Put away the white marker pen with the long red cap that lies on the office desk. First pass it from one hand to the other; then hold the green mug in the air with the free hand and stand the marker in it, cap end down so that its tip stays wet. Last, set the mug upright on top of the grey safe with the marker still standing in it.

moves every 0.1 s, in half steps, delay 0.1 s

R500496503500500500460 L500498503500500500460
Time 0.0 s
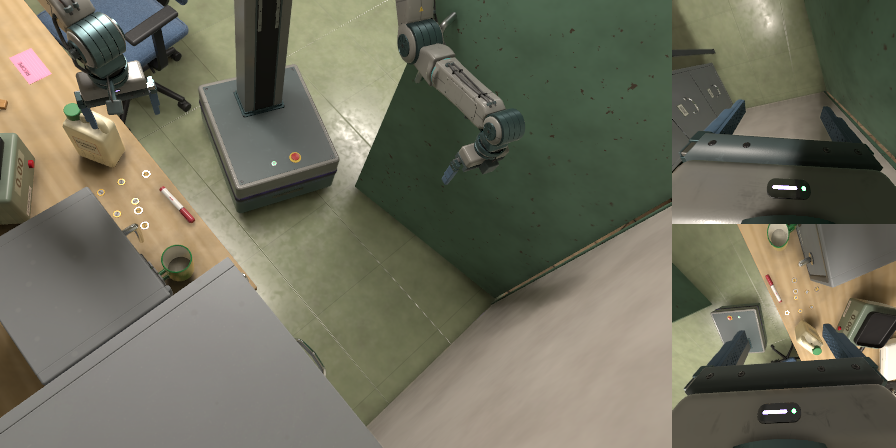C566 R426734394500600500408500461110e368644455 L623777402500600500592500539110e590749482

R499504504499500499460 L487504502499500501460
R497514506497498497460 L467514500497500503460
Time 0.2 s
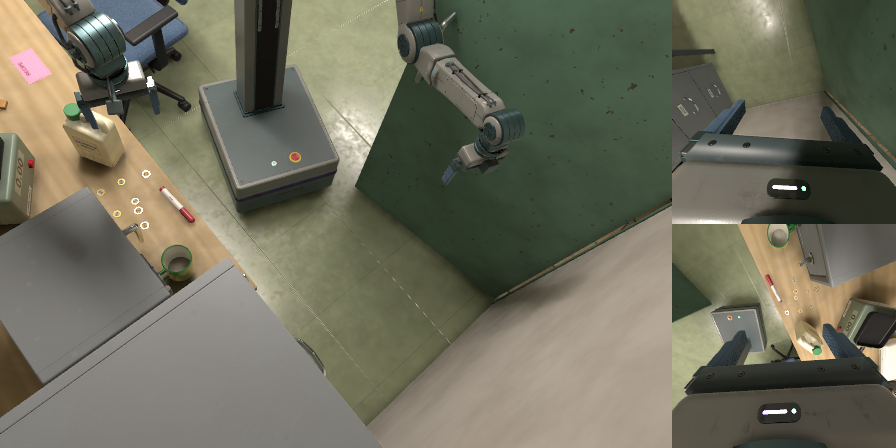C566 R426734394500600500408500461110e368644455 L623777402500600500592500539110e590749482

R495530509497494494460 L441530500495498506500
R493542510497492494460 L414544499493498510500
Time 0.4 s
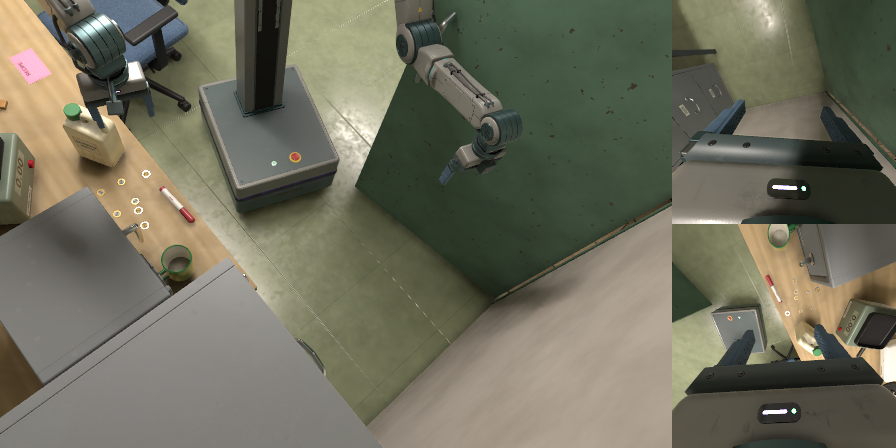C566 R426735394501600499408500460076e367646455 L621778402499600499592501539101e589749482

R491556513495490493476 L392556502491496516460
R492568514495490493500 L376566505488492522474
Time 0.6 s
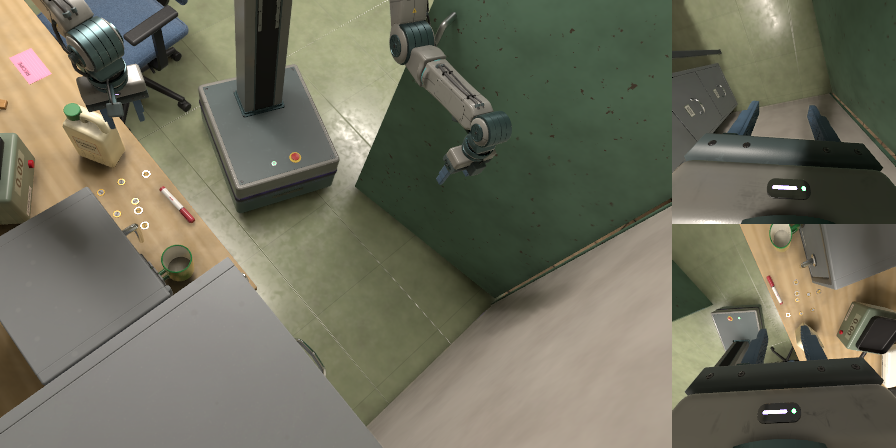C566 R426739394503600499409502458044e364651456 L614781402497600498592504540059e585752483

R492576514495488493500 L369572513486488528500
R491582513495488493500 L363576519484486535500
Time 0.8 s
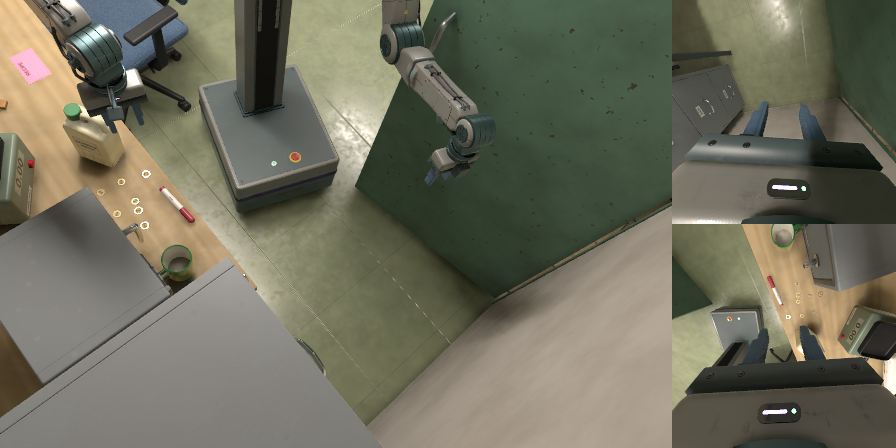C566 R425745395505600498410503456044e361660457 L605787402491599495591510541044e580756485

R491580513497488494500e472666537 L375570521486486536500
R496574513497490494500e480690539 L392560523489488536500
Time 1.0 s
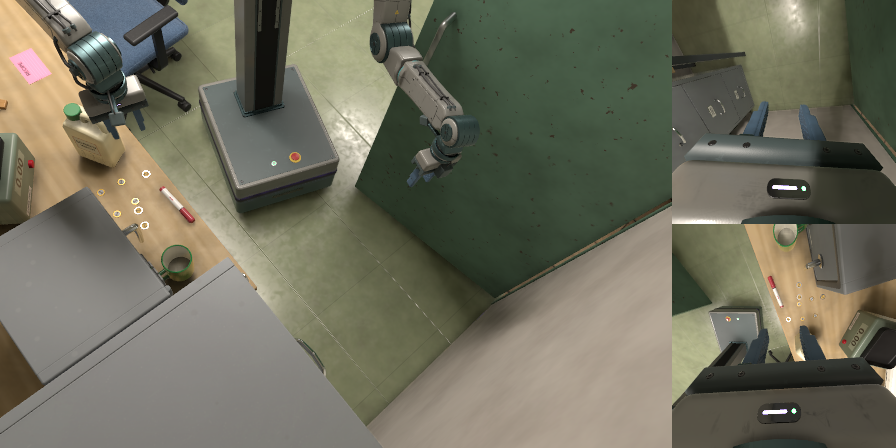C566 R424751396507600497412504453044e359668458 L594793403483598490588520544044e574760489

R502568513498490496500e492676539 L406550522490488534500
R505572513497492497500 L410546524490488534500
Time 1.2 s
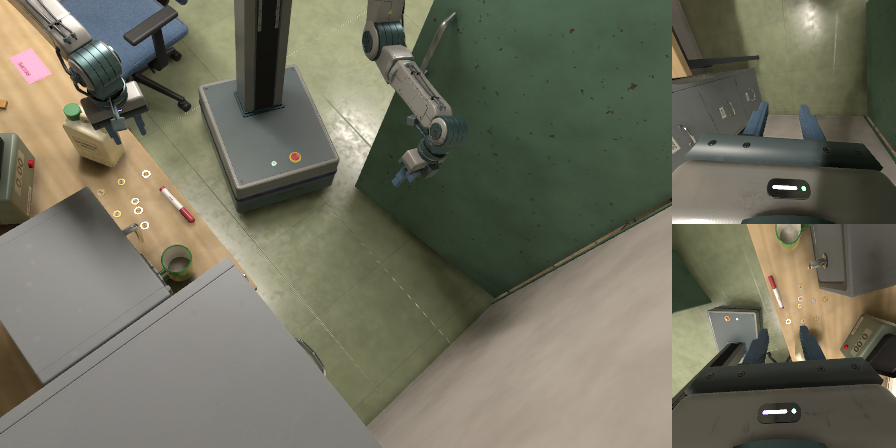C566 R424757396509600496413506450044e357682461 L586798404474596486584529546044e570764494

R508584512497490497500 L408548527490486540500
R510596512496488499500 L404548531491486546500
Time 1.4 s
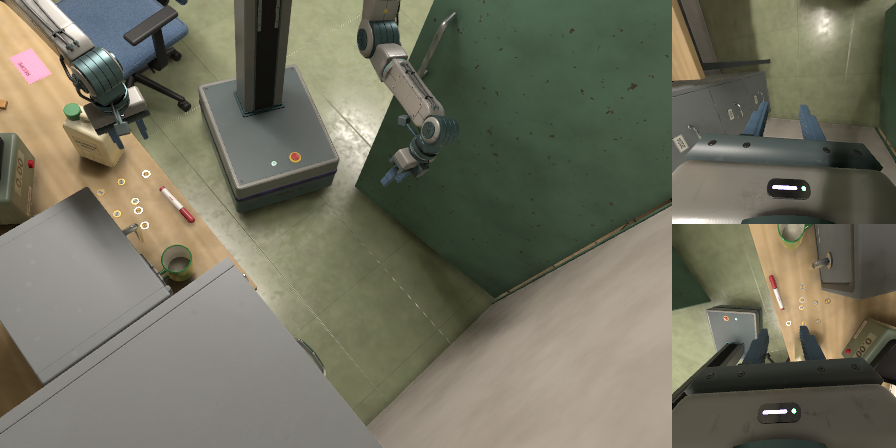C566 R424763397509599496415506448044e356694463 L579801406467593483579537548044e567767498

R510606512497488500500 L401544534489484550500
R512614511497488500500 L402540535489484550500
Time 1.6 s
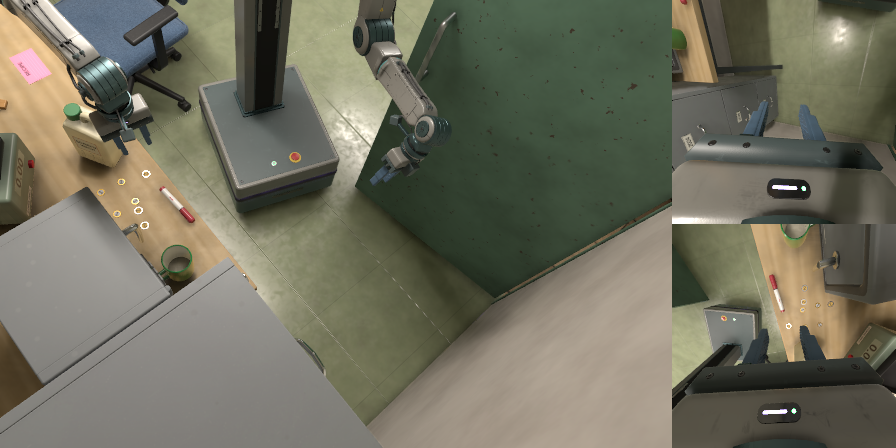C566 R425770397510599495416506445044e358705466 L572805408457588479572548550044e565770502

R516618509499488501500 L407534537491484551500
R520624508497488503500 L412528536491484551500
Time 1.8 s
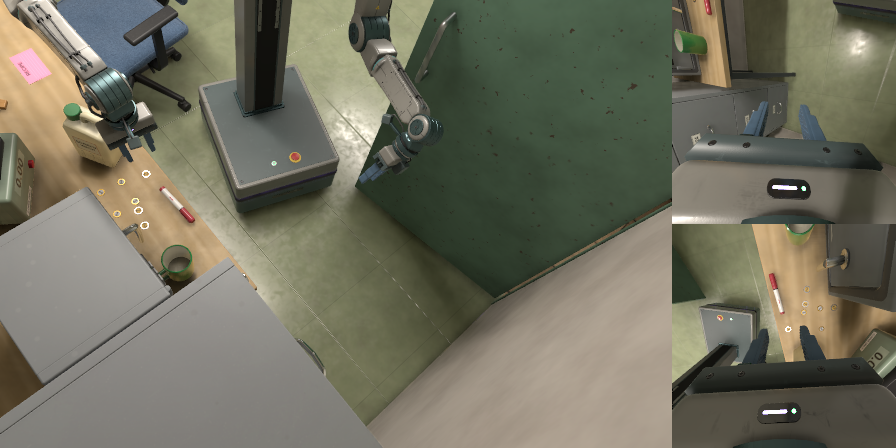C566 R425779398510599495418506443044e361718469 L564808410446581475563558551044e562773507

R523628508499486504500 L420524537491486551500
R526632507499486507500 L425520537492484553500
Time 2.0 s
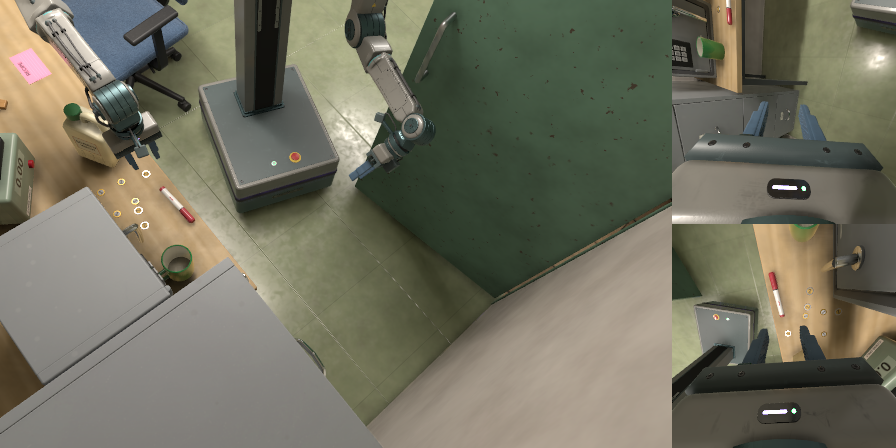C566 R427789398510599495420505440044e366731473 L557811413437572471553567552044e560776513

R527632506500486508500 L431516537492484553500
R530632506502488510500 L436512537494484551500
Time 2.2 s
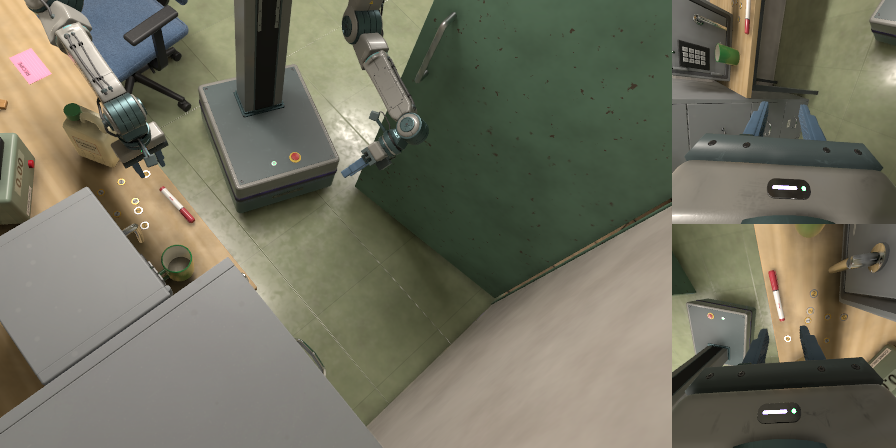C566 R429799399509600495422504437044e373743476 L551813416429562466541575553044e558778518

R529628504502488510500 L444508538495484550500
R529620504505488510500 L452506537495484547500
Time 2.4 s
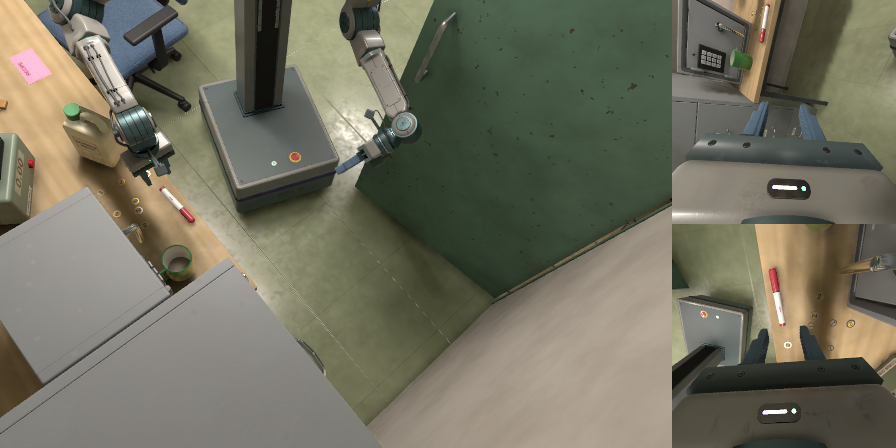C566 R431810399506600496424502434044e381753479 L546814418423552462528580553044e557779522

R524608503503488508500 L459504536496484543500
R521592503503490508500 L469504531496486537500
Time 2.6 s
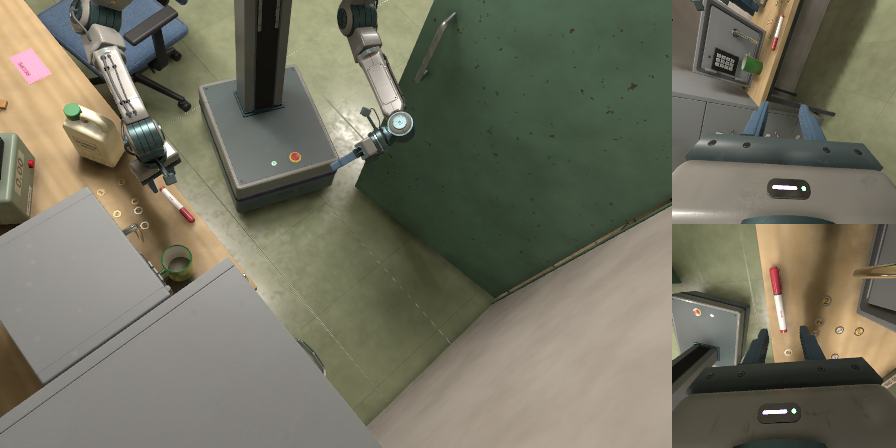C566 R433819399504600498427501432044e389761482 L542814421419541458516584553044e555780527

R517576502502492507500 L477502525497488530500
R513556504503494506500 L485502519498492523500
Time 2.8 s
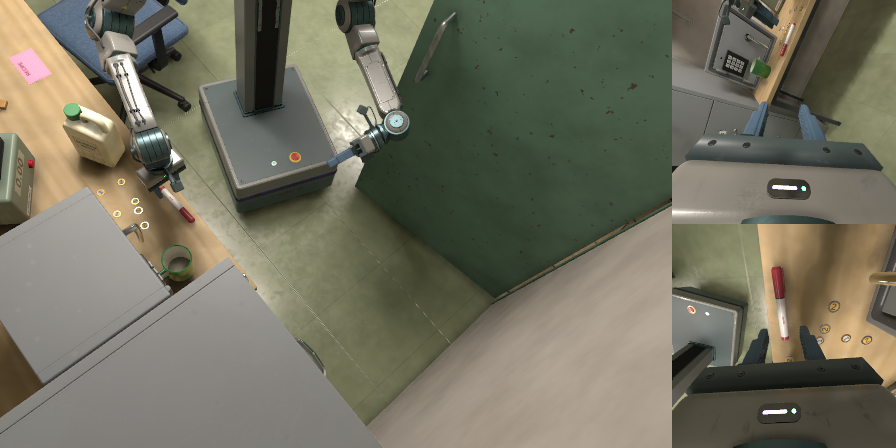C566 R434826399502600499429501430044e396766483 L540815423417533455505585552044e554781531

L492498512
R504514501 L496498507
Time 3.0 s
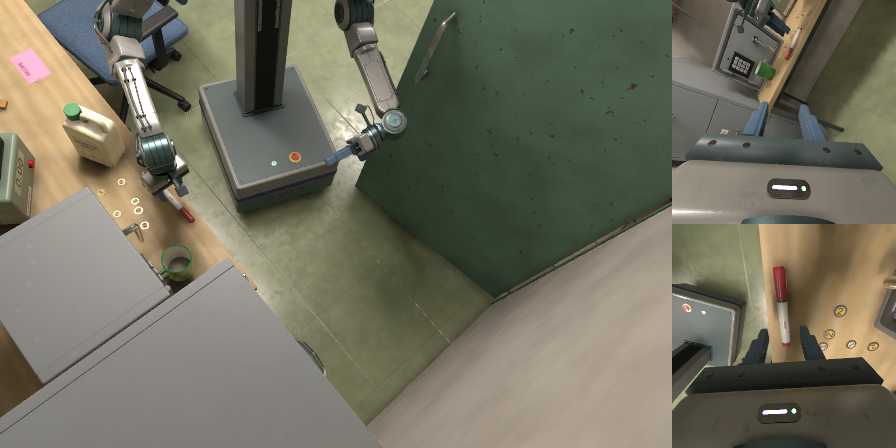C566 R435831399501600500430500429044e401769483 L539815424416528453499585552044e553782533

hold
hold
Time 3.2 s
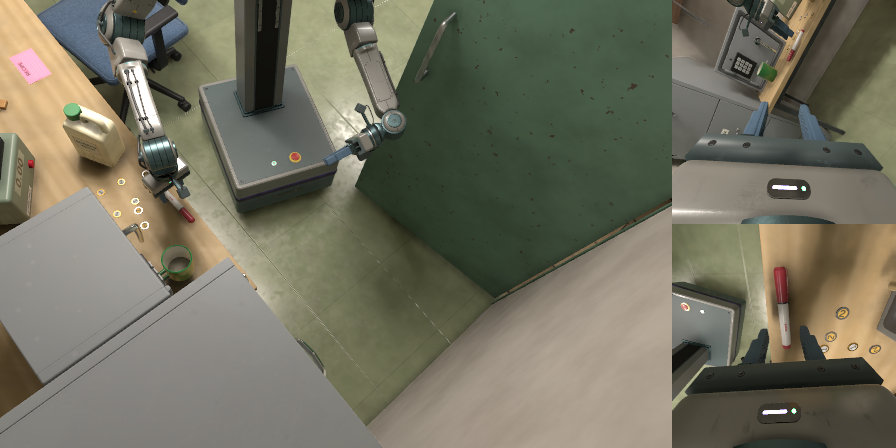C566 R435832399500600500430500429044e402770483 L538815425416526453497585552044e553782534

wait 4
R502494504 L500496503
hold
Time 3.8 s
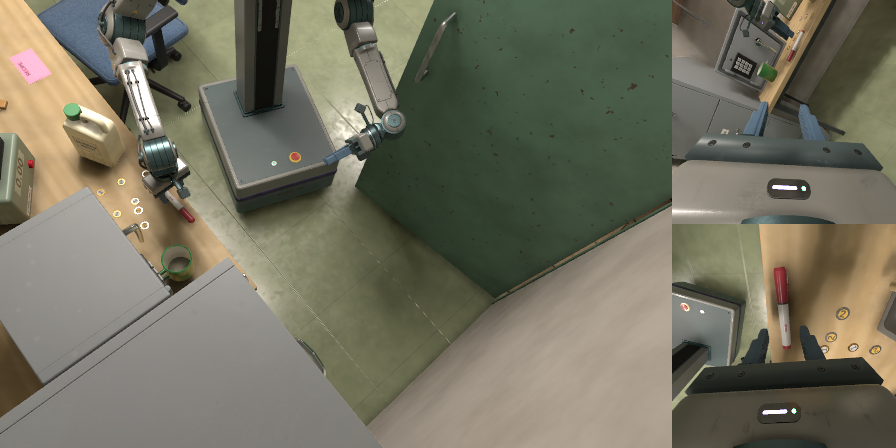C566 R436832399500600500430500429044e403770483 L538815425416526453497585552044e553782534

L499496504
R500494503
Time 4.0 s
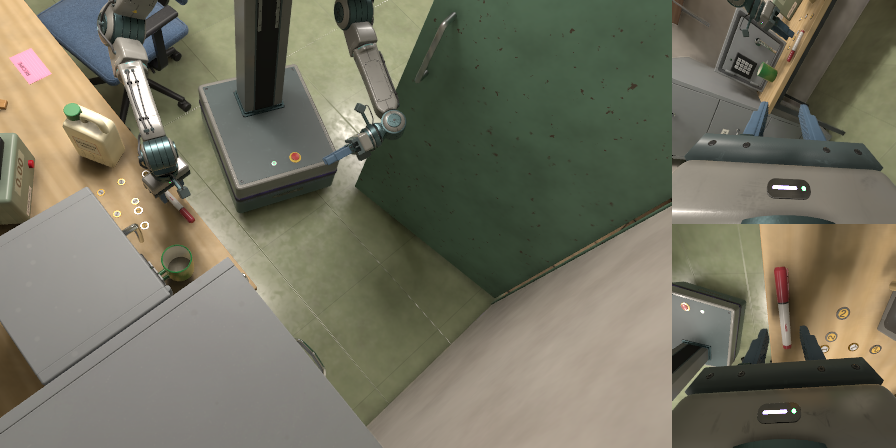C566 R436832399500600500430500429044e402770483 L538815425416526453497585552044e553782534

hold
hold
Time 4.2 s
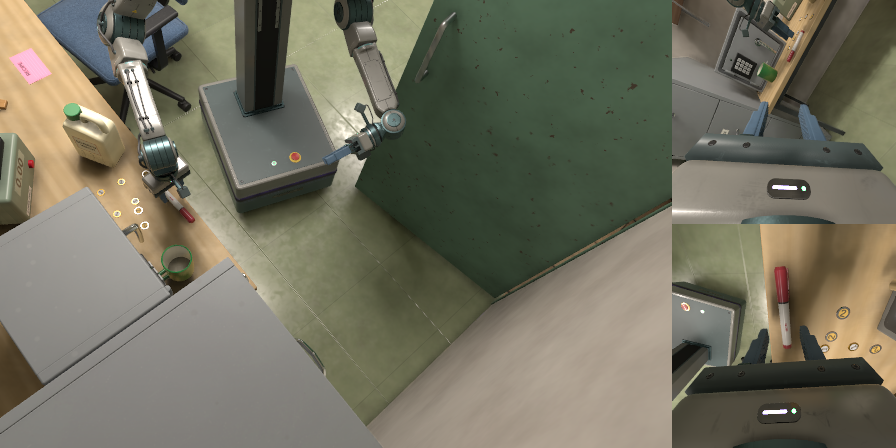C566 R436832399500600500430500429044e402770483 L538815425416526453497585552044e553782534

hold
R508514494
R516530485
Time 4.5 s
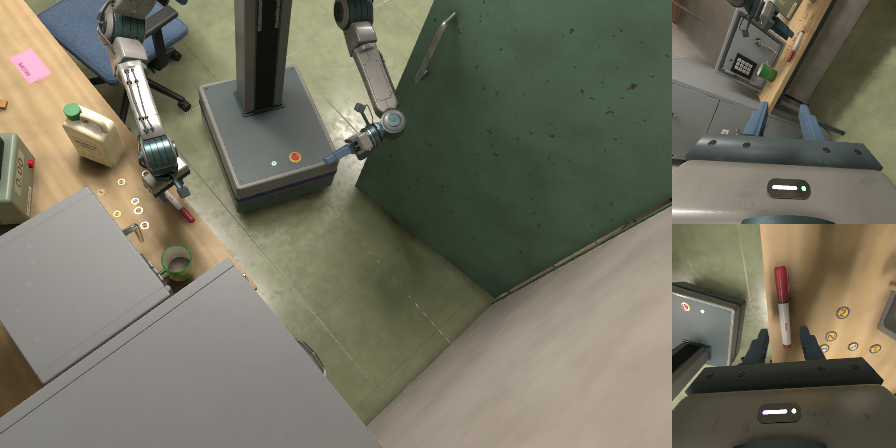C566 R435832399500600500430500429044e402770483 L538815425416526453497585552044e553782534

R522546479
R520550478499500501500
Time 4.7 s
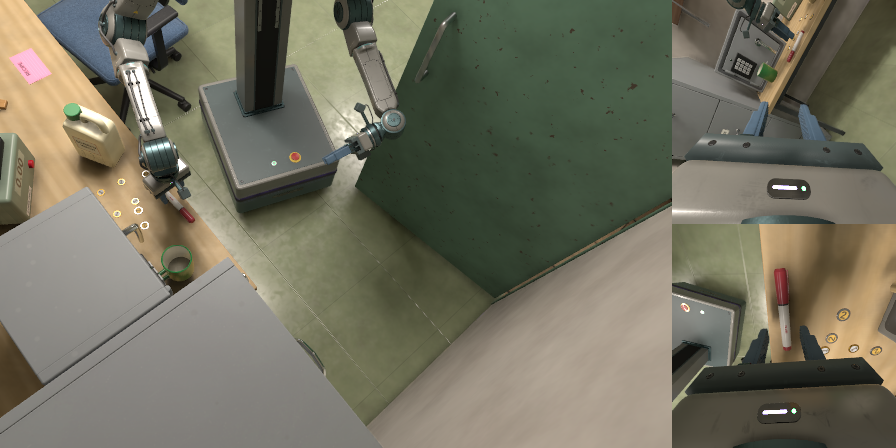C566 R436834398501600500430500429044e404770483 L538815425416526453497585552044e553782534

R516548482
R509542490
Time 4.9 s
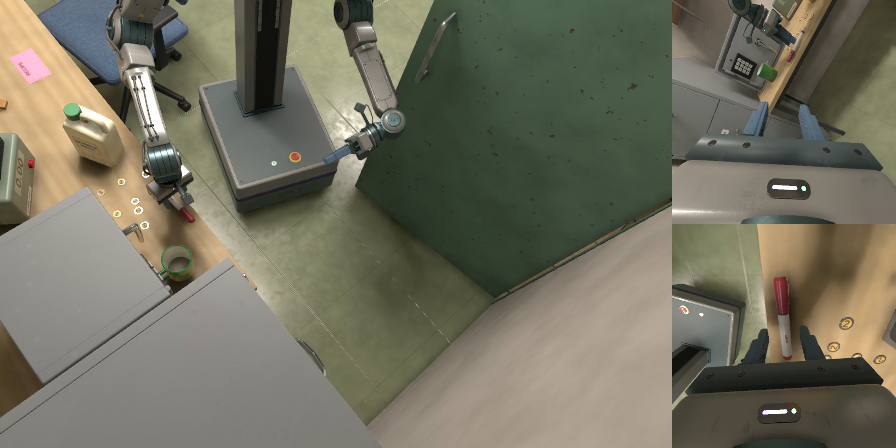C566 R438838396501600500430500429044e408772481 L538815425416526453497585552044e553782534

R506526497
hold
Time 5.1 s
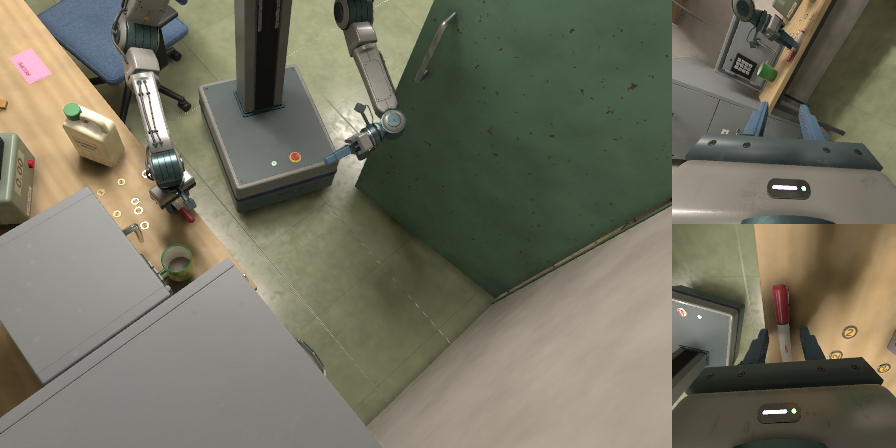C566 R439842395500600500430500429044e411773481 L538815425416526453497585552044e553782534

hold
hold
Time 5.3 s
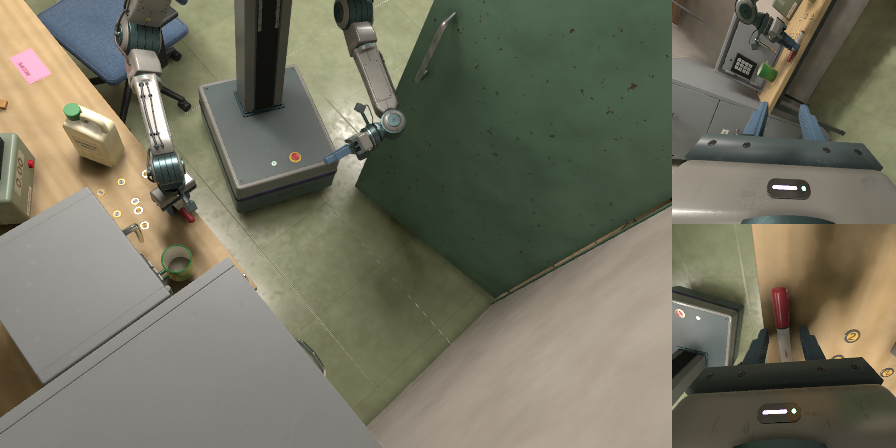C566 R439843395500600500430500429044e412773481 L538815425416526453497585552044e553782534

hold
R500498503500500500466
hold
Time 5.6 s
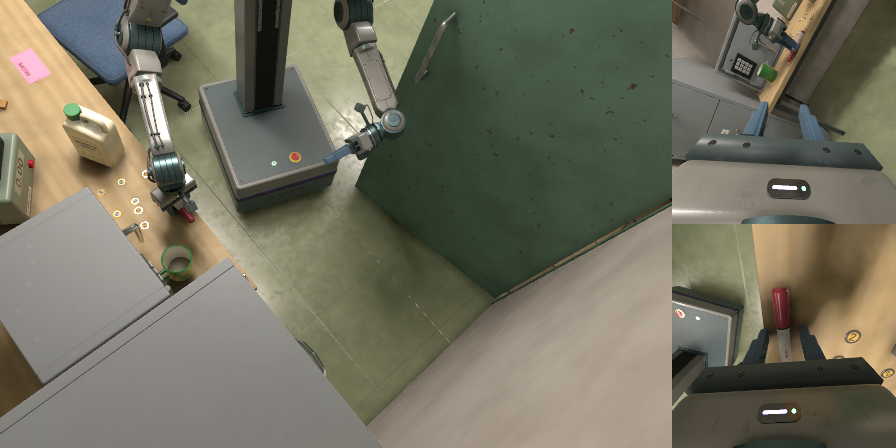C566 R439843395500600500430500429044e412773481 L538815425416526453497585552044e553782534

hold
hold
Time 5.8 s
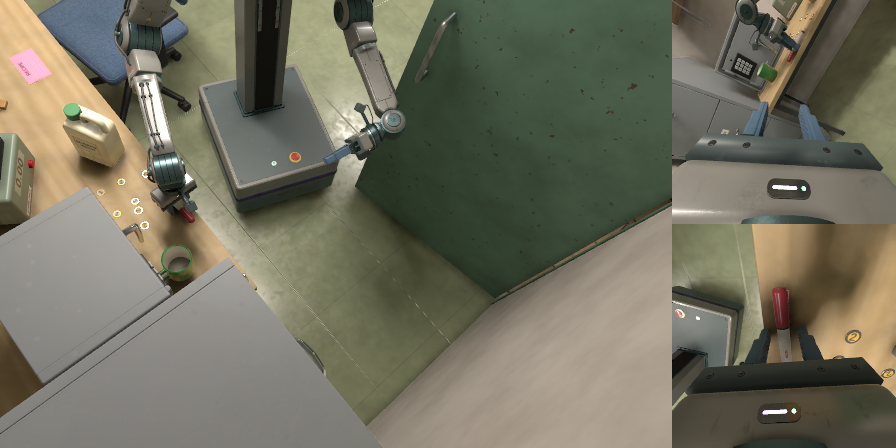C566 R439844395500600500430500429029e412773481 L538815425416526453497585552044e553782534

hold
hold
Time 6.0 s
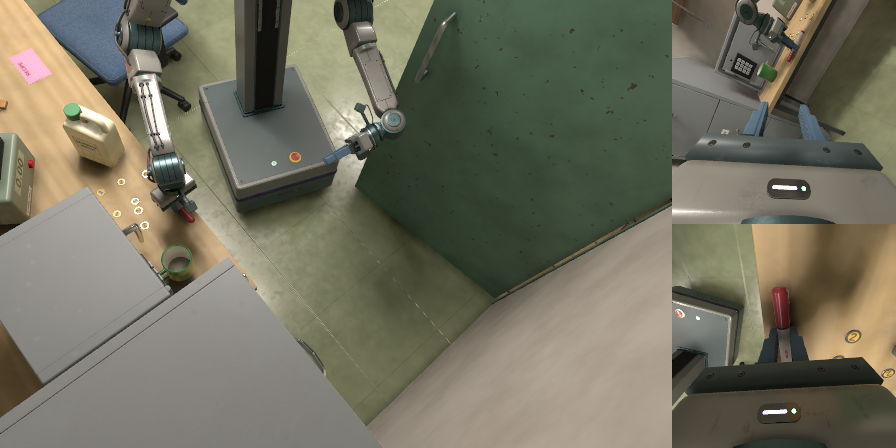C566 R439844395500600500430500429015e412773481 L538815425416526453497585552044e553782534

R501494501
R501472501
R501448501
R501428501
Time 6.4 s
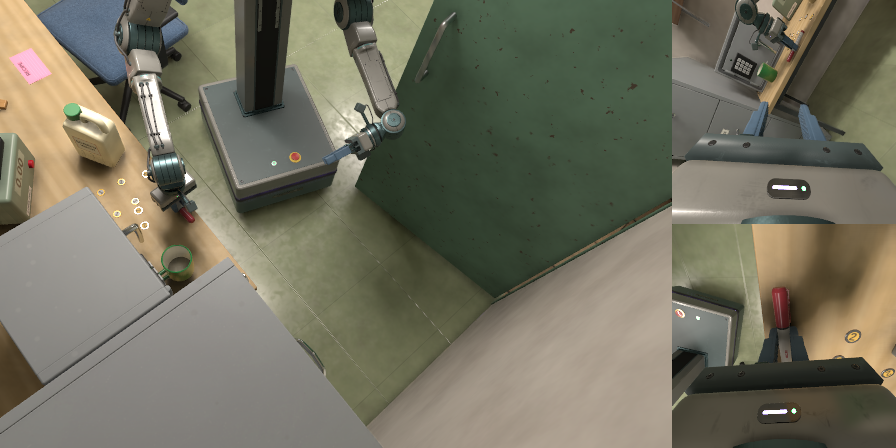C566 R439843395500600500430500429015e412773481 L538815425416526453497585552044e553782534

R500424503
R500440503
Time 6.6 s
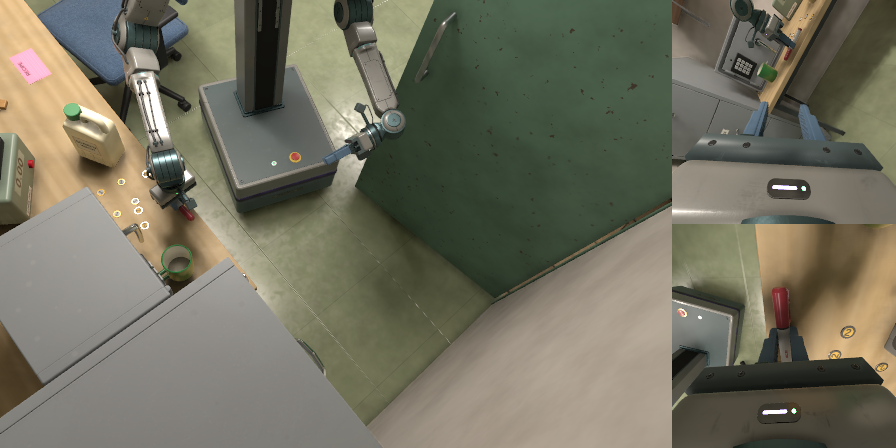C566 R439838395500600499430500429015e410773481 L538815425416526453497585552044e553782534

hold
hold
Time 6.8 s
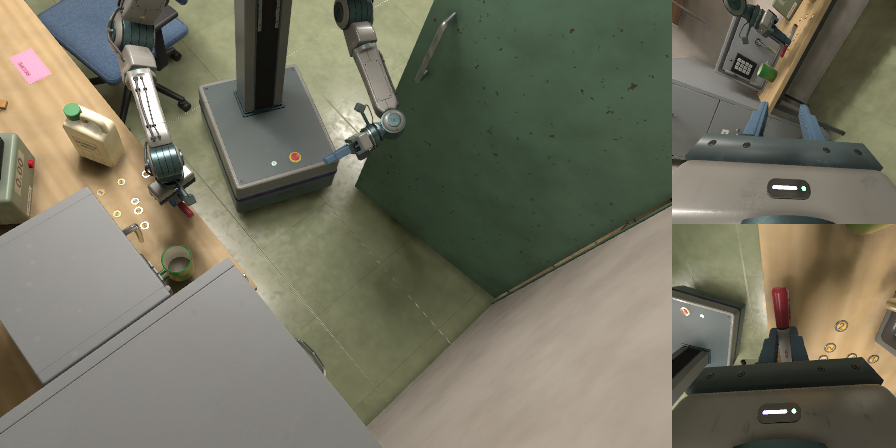C566 R439833395500600499430500429015e408772480 L538815425416526453497585552044e553782534

hold
hold
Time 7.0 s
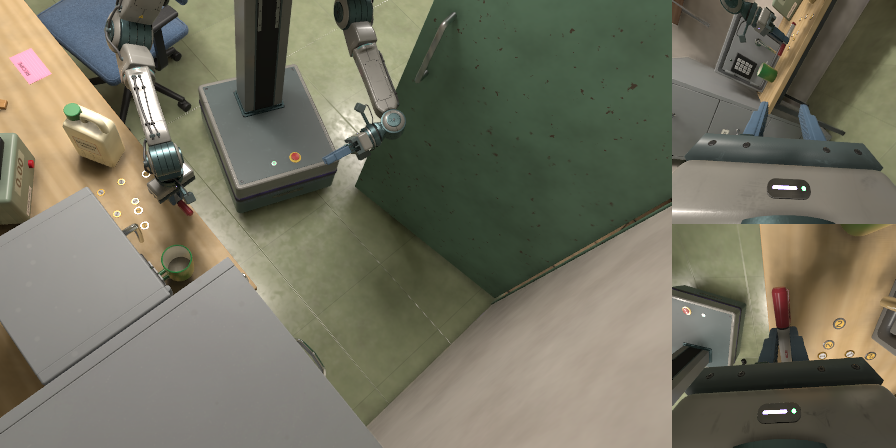C566 R439831395500600500430500429015e407771480 L538815425416526453497585552044e553782534

hold
R520498510501506499500 L515504511497496506500
R542500522506514497500 L525510520496490510500
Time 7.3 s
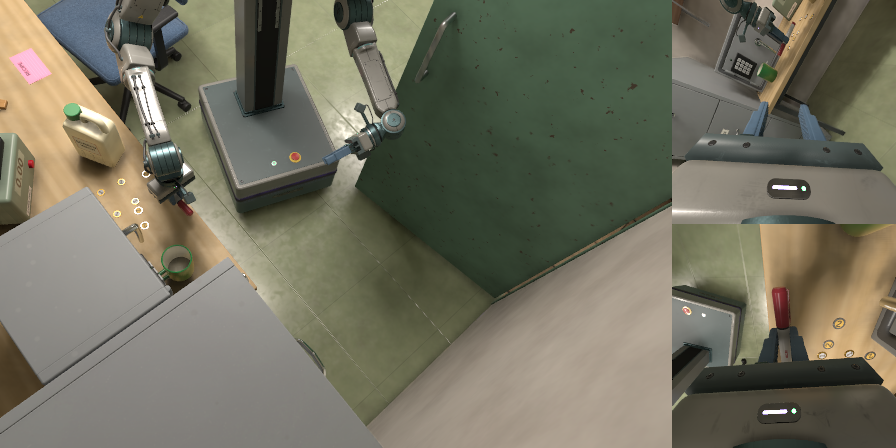C566 R439831395500600500430500429015e407771480 L538815425416526453497585552044e553782534

R571504538511522494500 L531518528492488517500
R594506548515530492500 L530524536487484523500
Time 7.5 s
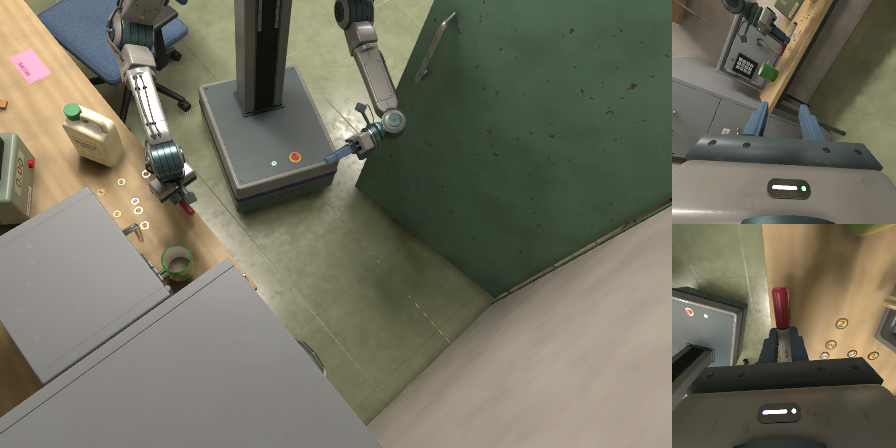C566 R441831396501600501428501430015e408772480 L539816426416524451495586551044e554782536

R613508560518536489500 L525532544484482529500
R626508567519540488500 L516542553484478532500
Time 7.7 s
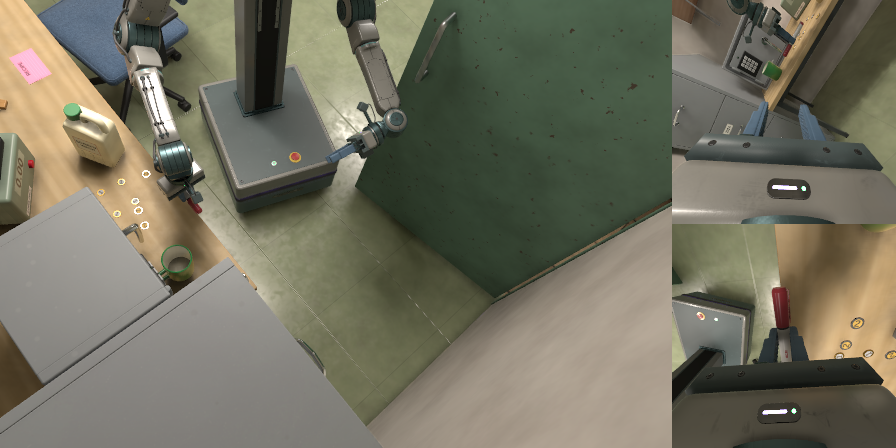C566 R447832399503600504424504436015e413774482 L542817428417519448489587549044e556783538

R633508571522542488500 L507554566489478530500
R638508572522544488500 L498566582494478530500
